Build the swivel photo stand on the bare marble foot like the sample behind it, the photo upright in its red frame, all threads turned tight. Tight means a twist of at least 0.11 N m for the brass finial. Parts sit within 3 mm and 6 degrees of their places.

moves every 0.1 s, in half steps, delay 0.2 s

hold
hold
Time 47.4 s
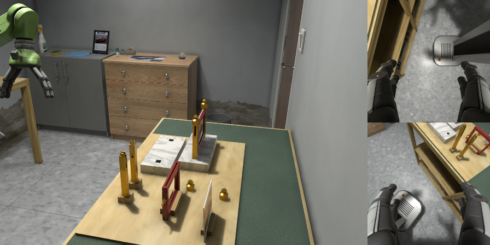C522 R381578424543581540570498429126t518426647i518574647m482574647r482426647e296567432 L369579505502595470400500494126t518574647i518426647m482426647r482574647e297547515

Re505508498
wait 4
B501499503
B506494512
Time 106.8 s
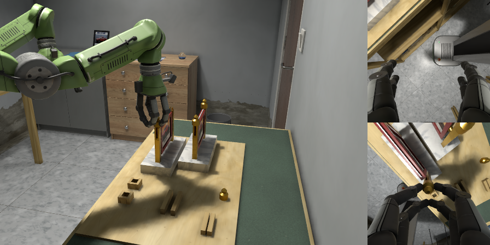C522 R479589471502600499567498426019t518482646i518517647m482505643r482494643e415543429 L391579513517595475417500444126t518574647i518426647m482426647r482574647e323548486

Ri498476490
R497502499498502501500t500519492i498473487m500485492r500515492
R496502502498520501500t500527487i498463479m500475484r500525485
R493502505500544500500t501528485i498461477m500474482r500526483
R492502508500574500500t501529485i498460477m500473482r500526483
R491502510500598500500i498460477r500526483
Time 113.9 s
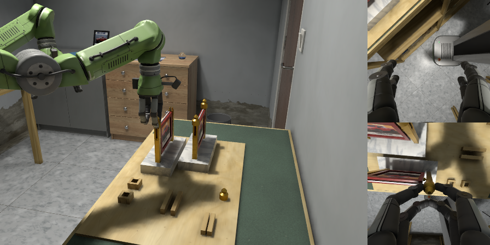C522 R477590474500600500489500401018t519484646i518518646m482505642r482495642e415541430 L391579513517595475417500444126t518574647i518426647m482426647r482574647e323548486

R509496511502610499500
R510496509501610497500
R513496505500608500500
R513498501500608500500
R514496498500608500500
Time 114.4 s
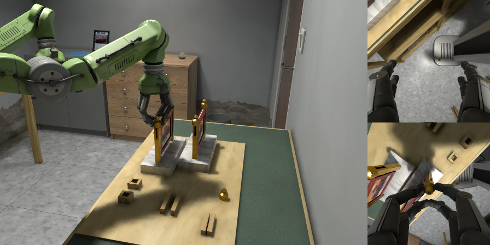C522 R480590478501600500407501464018t519484646i518518646m482505642r482495642e419546434 L391579513517595475417500444126t518574647i518426647m482426647r482574647e323548486

R512496497500608500500
R513496494500608500500e512506501
R511496491499608498500e508502499
R510496487500608500500e505498498
R507496486500610500500e504498494
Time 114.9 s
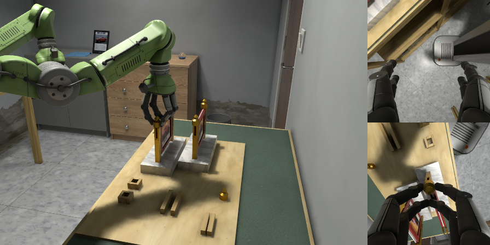C522 R484590477500600500418500557018t519484646i518518646m482505642r482495642e423549435 L391579513517595475417500444126t518574647i518426647m482426647r482574647e323548486

R504496485500608500500e502500495
R502498484500608500500e499500492
R497498484500608500500e497498493
R495496483500610500500e494500492
R491496484500608500500e492502492
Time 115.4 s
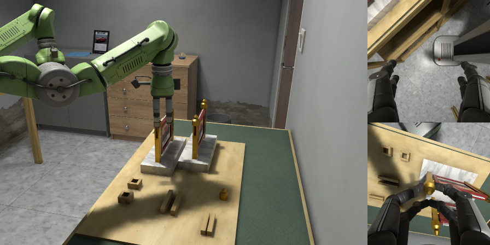C522 R486590474500600500493500600018t519485646i518518646m482505642r482495642e424550434 L391579513517595475417500444126t518574647i518426647m482426647r482574647e323548486

R489496485502608499500e490500491
R486496489502608499500e488500492
R485498491500604500500e489498494
R486498493500586500500e492502497
R489496496500562500500t500519491i500470486m500482490r500518490e497504497
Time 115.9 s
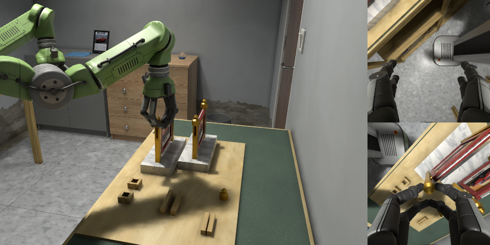C522 R484590470501600500585499553018t518485646i518518646m482505642r482495642e421550432 L391579513517595475417500444126t518574647i518426647m482426647r482574647e323547486

R495496498501532502500t500506498i500491497m500494497r500506497e499502498
R497496499501504502500t500499500i500501500m500501500r500499500
R502498499500476500500t500499500i500501500m500501500r500499500
R505498502500452500500t500499500i500501500m500501500r500499500
R509498505500424500500t500498500i500501500m500502500r500498500
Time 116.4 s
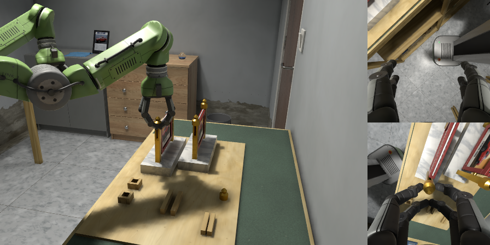C522 R483590469500600500598500519021t518483647i518520647m482506643r482494642e420550431 L391579513517595475417500444126t518574647i518426647m482426647r482574647e323547486

R511498506500402500500t500495500i500504500m500508501r500492501
R510500509500392500500t500494500i500504500m500511503r500489503
R507500512500392500500t500497500i500502500m500511503r500489503
R505498515500392500500i500499500m500509503r500492503
R502498514500392500500r500495502
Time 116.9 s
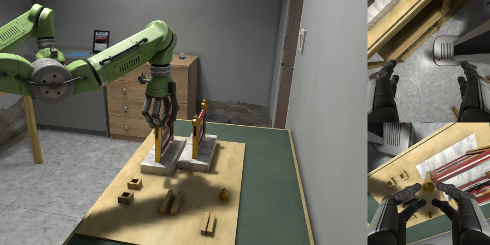C522 R485590471500600500554500584031t518477647i518524647m482515645r482485644e422547432 L391579513517595475417500444126t518574647i518426647m482426647r482574647e323547486

R497498514500392500500r500497501
R496498515500392500500m500502500r500498500
R493498514499390498500
R490500513500392500500
R485500511500392500500
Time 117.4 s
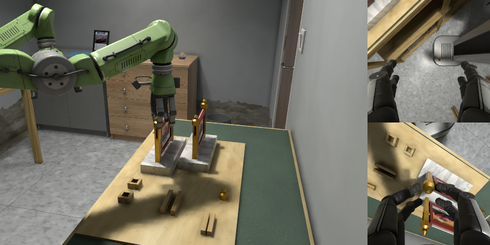C522 R486590475500600500459500591030t518477647i518523647m482522647r482478647e423542434 L391579513517595475417500444126t518574647i518426647m482426647r482574647e323547486

R484498509500392500500
R483498505500392500500
R483498501500392500500
R482498499500392500500
R481498497500392500500e487498495
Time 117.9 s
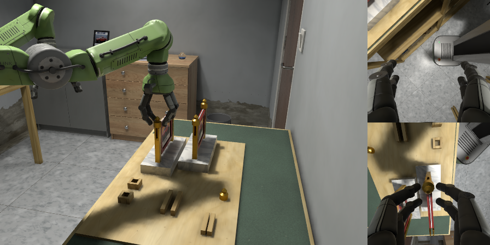C522 R482590478500600500401500516030t518477647i518523647m482523647r482477646e420539434 L391579513517595475417500444126t518574647i518426647m482426647r482574647e323547486

R483500492500392500500e488506492
R486500489500392500500e488510492
R488498488500392500500e490510491
R489498485500392500500e490508491
R493498484499390498500e492506491
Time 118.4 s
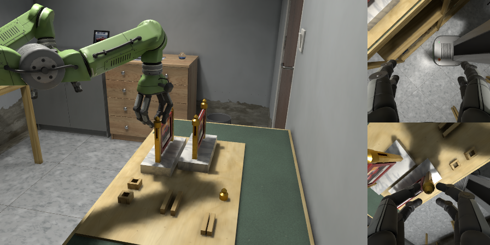C522 R479590477500600500432500426030t518477647i518523647m482523646r482477646e417538432 L391579513517595475417500444126t518574647i518426647m482426647r482574647e323547486

R495500483497396499500t500504500i500496500m500497500r500503500
R496498486498416501500t500505500i500494500m500495500r500505500
R498498490500440500500t500505500
R499498494500468500500t500505500i500494500m500495500r500505500
R499500498500488500500t500500499i500499500m500495500r500505500
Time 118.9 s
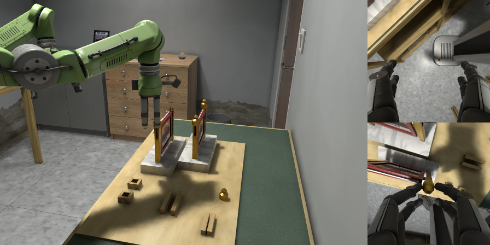C522 R477589473500600500513500401023t519480647i518519647m482520647r482480646e415538430 L391579513517595475417500444126t518574647i518426647m482426647r482574647e323548486

Rt500502499i500497499m500498500r500502500
R497500499t500513495i500482492m500486494r500514494
R497498499500506500500t500523491i500468484m500473486r500526486
R496498502500526500500t500529485i500460476m500467479r500533479
R498498505500550500500m500475484r500525484
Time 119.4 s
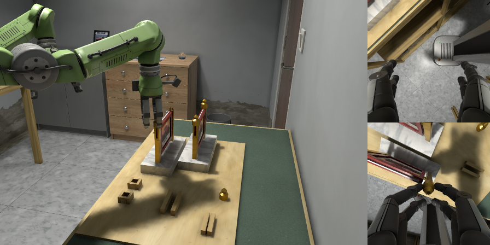C522 R477590473500600500522500402019t519482646i518518647m482509644r482491644e414538429 L391579513517595475417500444126t518574647i518426647m482426647r482574647e323548486

R499498512500578500500i500459476m500475485r500525485
R502496514502598499500
R504496514502606499500
R507496512500608500500
R509496511500608500500
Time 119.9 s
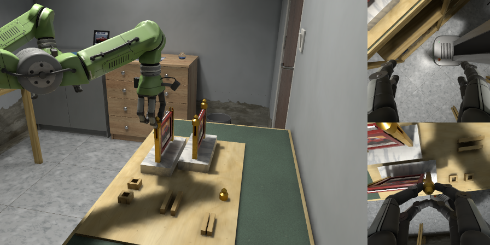C522 R478590475500600500461500408018t519484646i518517646m482505642r482495642e416541431 L391579513517595475417500444126t518574647i518426647m482426647r482574647e323548486

R510496509499608498500
R511496506501608497500
R514496503502610499500
R514496498500610500500
R514498496500608500500
